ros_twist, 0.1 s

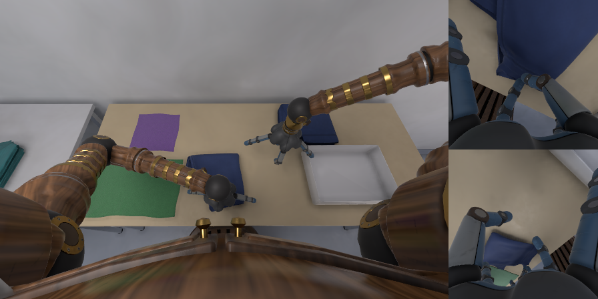R 474 -261 966, -1 0 -100, -97 25 1, 70, tips 0 -45 179, 146 0 158, 0 45 179, -146 0 157. L 295 4 879, 14 -2 -99, 98 -16 14, 0, tips 0 7 180, 144 0 160, 0 -10 180, -145 0 158. Base. Camera 100 -4 1705, 47 -1 -88, -3 -100 0

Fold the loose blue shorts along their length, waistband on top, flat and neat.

right_twist: {linear: {x: 0.000, y: 0.000, z: 0.000}, angular: {x: 0.00, y: 0.00, z: 0.00}}
right_gripper: {position: 0.070}
right_thumb: {thumb_x: 0.000, thumb_y: 0.000, thumb_z: 0.000}
right_index: {index_x: 0.000, index_y: 0.000, index_z: 0.000}
right_middle: {middle_x: 0.000, middle_y: 0.000, middle_z: 0.000}
right_ring: {ring_x: 0.000, ring_y: 0.000, ring_z: 0.000}
left_twist: {linear: {x: -0.006, y: 0.001, z: -0.007}, angular: {x: 0.01, y: 0.05, z: 0.00}}
left_gripper: {position: 0.000}
left_thumb: {thumb_x: 0.000, thumb_y: -0.018, thumb_z: -0.014}
left_index: {index_x: 0.000, index_y: 0.000, index_z: 0.000}
left_middle: {middle_x: 0.000, middle_y: 0.028, middle_z: -0.019}
left_ring: {ring_x: 0.010, ring_y: 0.000, ring_z: 0.010}
cmd_vel: {linear: {x: 0.000, y: 0.000}, angular: {z: 0.00}}
